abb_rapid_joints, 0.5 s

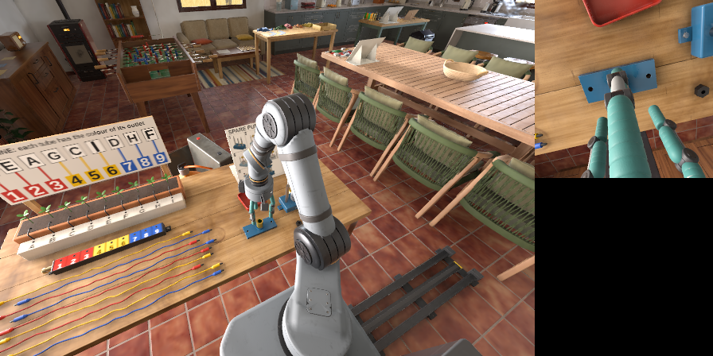R joints 36 -42 27 127 -8 31 -32, 484 -62 99, 0 0 -100, 50 -87 0, 70. Torso joints 789. Camera 14 133 807, 64 -31 -70, -44 -90 0
MoveAbsJ [36.1,-42.1,26.8,126.6,-8.0,30.5,-31.7], vmax, fine, tool0;
g_MoveTo 70.4;
Set_torso [789.5];

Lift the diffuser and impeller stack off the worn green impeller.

MoveAbsJ [39.7,-34.5,17.5,112.1,-15.9,58.8,-50.8], vmax, fine, tool0;
